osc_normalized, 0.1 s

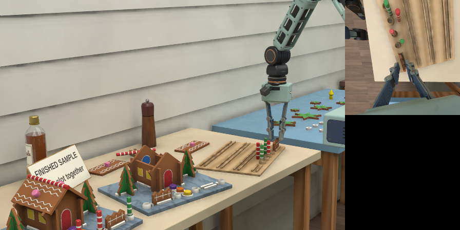R 454 -269 63, 0 0 -100, 97 23 0, 22. Base. Camera -417 1389 549, 61 -76 -22, -78 -62 -3

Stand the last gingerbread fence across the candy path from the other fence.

[-0.003, 0.000, -0.032, 0.000, 0.000, 0.000, 0.68, 0.000, 0.000, 0.000]
